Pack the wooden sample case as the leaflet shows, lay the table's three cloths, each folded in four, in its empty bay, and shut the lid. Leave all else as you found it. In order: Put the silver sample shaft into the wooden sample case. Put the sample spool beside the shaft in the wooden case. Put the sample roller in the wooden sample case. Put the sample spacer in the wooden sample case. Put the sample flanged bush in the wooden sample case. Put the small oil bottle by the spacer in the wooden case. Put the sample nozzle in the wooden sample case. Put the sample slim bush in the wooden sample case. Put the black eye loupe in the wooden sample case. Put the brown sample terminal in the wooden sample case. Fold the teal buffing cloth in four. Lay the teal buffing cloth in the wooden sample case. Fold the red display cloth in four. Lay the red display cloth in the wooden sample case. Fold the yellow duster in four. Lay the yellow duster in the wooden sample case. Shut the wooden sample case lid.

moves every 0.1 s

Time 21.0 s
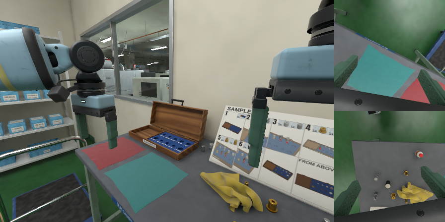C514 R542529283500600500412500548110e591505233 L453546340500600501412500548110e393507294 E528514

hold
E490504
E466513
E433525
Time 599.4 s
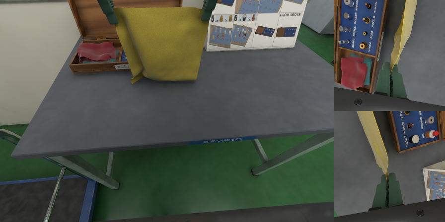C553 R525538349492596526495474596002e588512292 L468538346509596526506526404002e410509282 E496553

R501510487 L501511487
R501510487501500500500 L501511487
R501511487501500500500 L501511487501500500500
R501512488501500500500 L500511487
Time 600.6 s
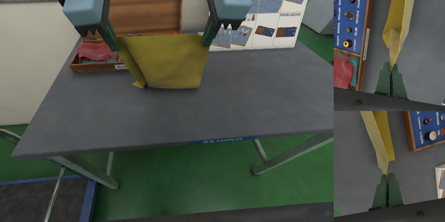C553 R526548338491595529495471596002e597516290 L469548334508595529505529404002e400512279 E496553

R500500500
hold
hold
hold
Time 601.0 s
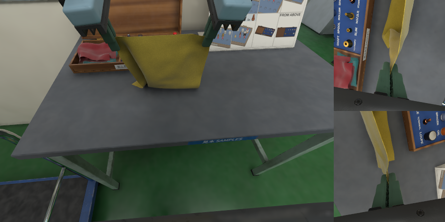C553 R526548338491595529495470595002e598516290 L469548334508595529505529404002e400512279 E496553

hold
hold
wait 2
R500498501 L500499501
R500496503 L500497503
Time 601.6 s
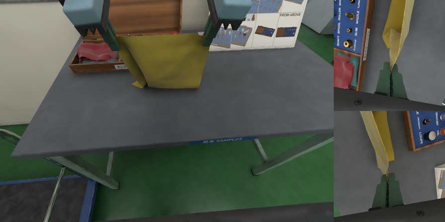C553 R526547338491595529495470595002e597516290 L469547335508595529505529404002e401512279 E496553

R500494505 L500494505
R500492507 L499491506
R500489509 L499488508
R500486510500500500500 L499487510e507492500
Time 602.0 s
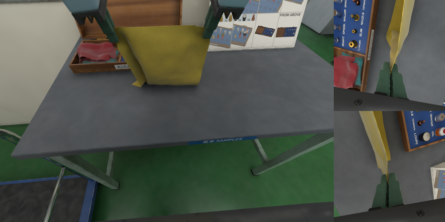C553 R526544341491595529495470595002e595515291 L469544337509595529505529404002e402511279 E496553

R499485511 L499486511501500499500
R499485511 L499485512
R499486512 L499485512
R498486512 L498485512
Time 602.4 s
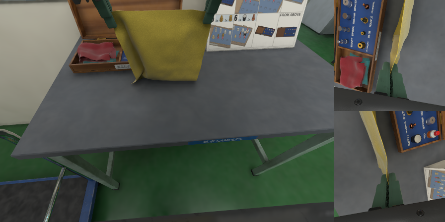C553 R526537346491595529495471595002e591512291 L468537343509595529505529404002e406508280 E496553

R498487513 L497486513
R496487513 L496487514501499500500
R495488513 L495488514
R494489514501500500500 L494488514502500500500
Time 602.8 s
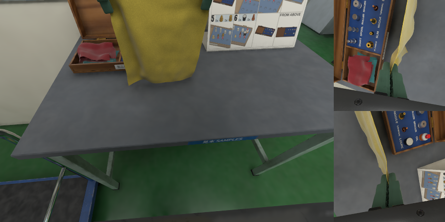C553 R524531352491595529495471595002e585509292 L466531348509595530506530405002e410506281 E496553

R493490514 L493490514
R491491514502500500500 L492492514
R490494513 L490494514
R489496513 L489495513
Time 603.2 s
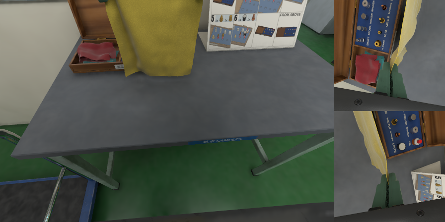C553 R520528358491595530495469595002e577507293 L462528354510595531506531405002e413506281 E496553

R488498513 L488497513
R487499512500500500500 L487499512
R489500510 L488500510
R491500508 L491500509
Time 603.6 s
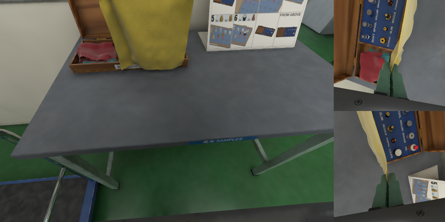C553 R515527362491595530495469595002e568507294 L457527359510595531506531405002e415506282 E496553

R494500506 L494499506501500501500
R496500505 L496499504
L498499502
hold
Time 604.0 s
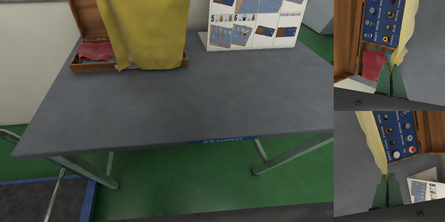C553 R514527364491595530495469595002e564507294 L456527361509594532505531405002e415506282 E496553

R500500500
hold
hold
hold
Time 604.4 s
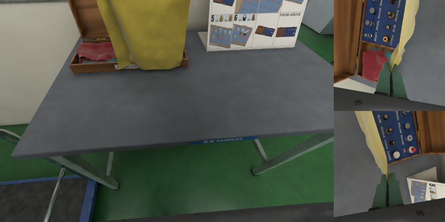C553 R514527364491595530495469595002e564507294 L456527361509594532505531405002e415506282 E496553

hold
hold
hold
hold
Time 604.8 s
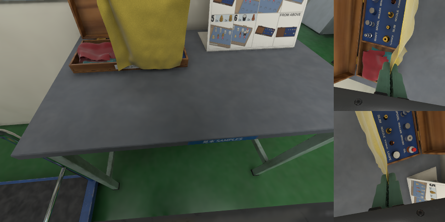C553 R514527364491595530495469595002e564507294 L456527361509594532505531405002e415506282 E496553

hold
hold
hold
R500501500 L500502500
R500503500 L500503500
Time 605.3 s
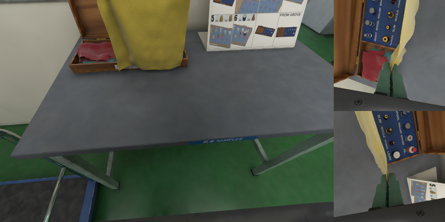C553 R514527364491595530495469595002e564507294 L456528361509594532505531405002e415506283 E496553

R500505500 L500505500
R501507499 L500507500
R501509499 L501510499499500499500
R501510498 L502510498
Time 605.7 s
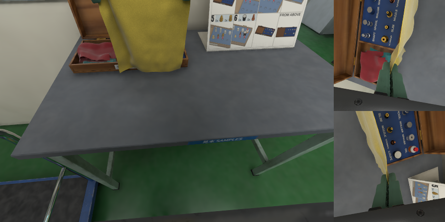C553 R514531364491595530495469595002e566508295 L456531360509595531505531405002e414508283 E496553

R503509497 L504509497
R506507495 L506507496
R509504494 L508505494
R510503493 L510503493
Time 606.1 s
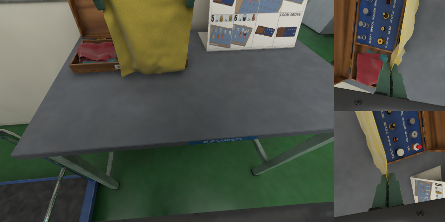C553 R517534362491595531495469595002e572510295 L459534358509595531506531405002e412509283 E496553

R510502493e516497497 L511502493
R510502493e516499497 L510502493
R510502493e515500498 L510502492
R510503492 L509503491
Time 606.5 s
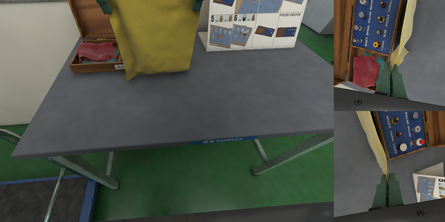C553 R521535358491595530495469595002e578510294 L464535355509595531505531405002e412509283 E496553

R509503491 L509503491
R508503491 L508503491
R507503491 L508503491
R507503490 L507503490
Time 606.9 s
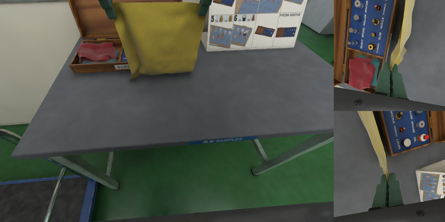C553 R524536354491595530495469595002e585511293 L467537351509595531506531405002e411509282 E496553

R507504490 L506503489
R506504490 L505504489
R504505490 L504505490
R503505490 L503506490
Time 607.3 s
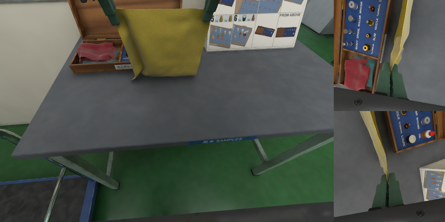C553 R527538350491595530495469595002e590512292 L469538347509595531505531405002e409510282 E496553

R502506490 L502506490
R501506489 L502507489e494497496
R501507489 L501507489e494499497
R501507490 L500507489e492502497
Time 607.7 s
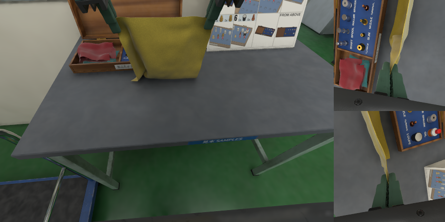C553 R527541345491595530495469595002e594513291 L470541342509595531505531405002e406509280 E496553

R501507491 L500508490
R501507491 L501507491
R501505491 L501506492
R500504493 L500504493
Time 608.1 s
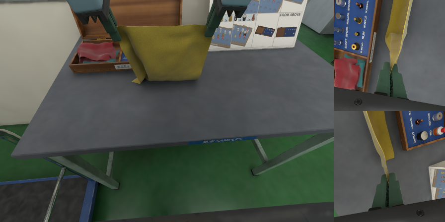C553 R527544341491595530495469595002e596514290 L470544338509595531505531405002e403510279 E496553

R500503495 L500503495
R500503497 L500502497
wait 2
L500500500
hold
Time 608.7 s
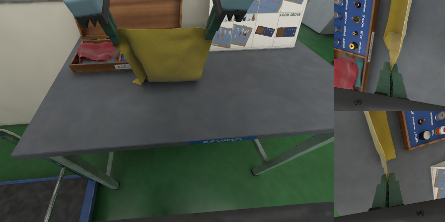C553 R527545340491595530495470595002e597515290 L470545337509595531506531405002e402511279 E496553

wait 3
R500501498 L500501498
R500503496 L500503496
R500505494501500500500 L500504494
R500507493 L500506491
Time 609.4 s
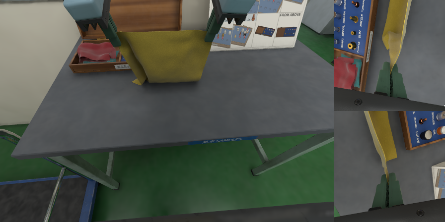C553 R527546339491595530495469595002e598515290 L470546336509595531505531405002e401511279 E496553

R500509490 L500508489501499501500
R500510488501500500500 L500509487
R500511487 L500510485
R500512486501500500500 L500511485
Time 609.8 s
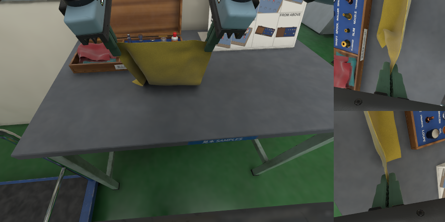C553 R527550334491595532495468595002e601517289 L470550330508594532506532405002e398512278 E496553

R500512486501499500500 L500511485501500500500
R500512487 L500510485
R500512487501500500500 L500511485
R500512487e507502497 L500511486501500500500
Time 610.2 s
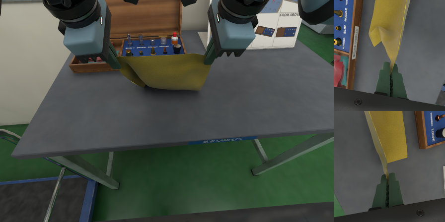C553 R527555328491594533494467594002e604519288 L470554324508594533506533406002e395514276 E496553

R500513487501500500500e506501497 L500512486
R500512487502500501500 L500512486501500500500
R500513487502500501500 L500513487501500500500
R500514488502500500500 L500513487501500500500e495502497
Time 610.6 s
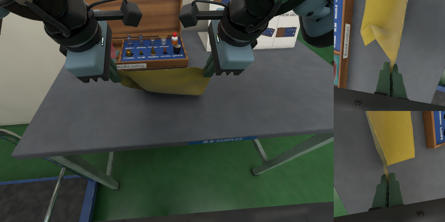C553 R527561322491593535494464593002e607520287 L470560318508593535506535406002e393515275 E496553

R500514489502500500500 L500513487502500500500e496501497
R500514489503500500500 L500513488e496502498
R500514489503500500500 L500514488501500500500
R500514489503500500500 L500515488502500500500
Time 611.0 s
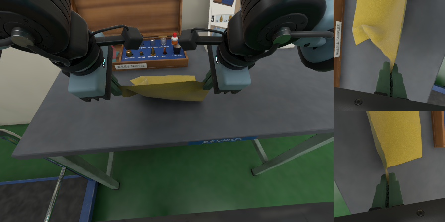C553 R527567318491592538494461592002e608523287 L470565313508593537506537407002e391517274 E496553

R501514489502500500500 L500515488
R501514490502500500500 L500514489502500500500
R500514490503500500500 L500514489
R500514490503500500500 L501514489502500500500
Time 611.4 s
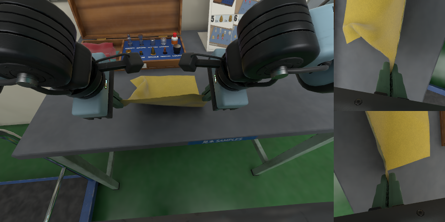C553 R528573313491591541494458591002e609525287 L470571308508591540505539408002e390519274 E496553

R500514490503500501500 L501515489
R501514490503500501500 L501515489502500500500
R501513490 L500515489
R500513491502500500500 L500515489502500501500
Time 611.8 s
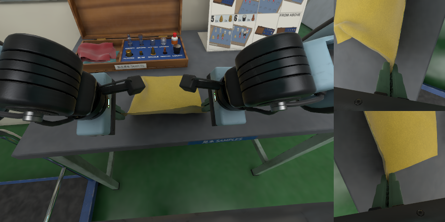C553 R528579309490589545495454589002e610529287 L470578304508590542505542409002e389522275 E496553

R500513492503500500500e498503502 L500515490502500501500e502503503
R500512492503500500500 L501514491502500500500
R500510493502500500500 L501512492
R500509494501500500500 L500510493501500500500
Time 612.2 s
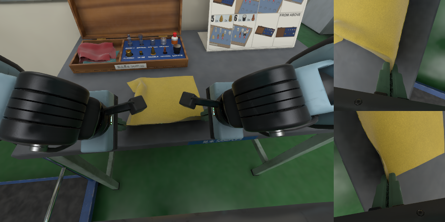C553 R528584305490587548495451587002e609530288 L470584299508589544505544410002e390524276 E496553

R501507496501500500500 L500507495501500500500
R501504497 L500505497
hold
R500501500
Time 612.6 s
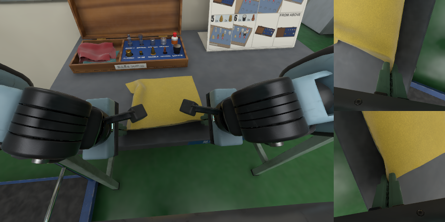C553 R528586304490587549495450587002e609532288 L470587297508589545505545411002e390526277 E496553

hold
R500500500
R500499500501500500518
hold
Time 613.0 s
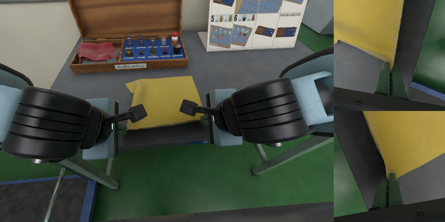C553 R528586304490586549495450586006e609532288 L470587297508589545505545411002e390526277 E496553

hold
hold
hold
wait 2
R502500500498500500500
